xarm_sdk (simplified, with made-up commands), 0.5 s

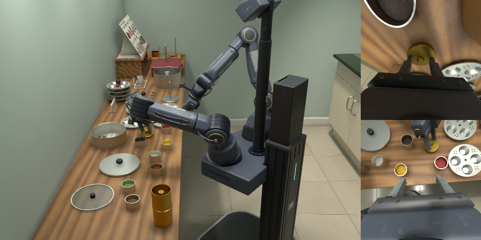R 390 82 146, 43 37 -82, 65 -76 0, 80. L 575 164 32, 6 -32 -95, 98 18 0, 45. Base. Camera -790 1336 949, 62 -66 -43, -74 -67 -3
right.set_servo_cartesian([390.1, 82.4, 145.8, 180.0, -34.9, 40.9])
right.set_gripper_position(617)
left.set_servo_cartesian([574.5, 164.2, 31.9, -179.9, 19.0, 100.4])
left.set_gripper_position(347)
base.move(0.0, 0.0, 0.0)

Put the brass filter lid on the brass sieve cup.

left.set_servo_cartesian([574.6, 164.1, 32.0, -179.9, 19.0, 100.4])
left.set_gripper_position(69)
base.move(-0.2, 0.1, 0.0)
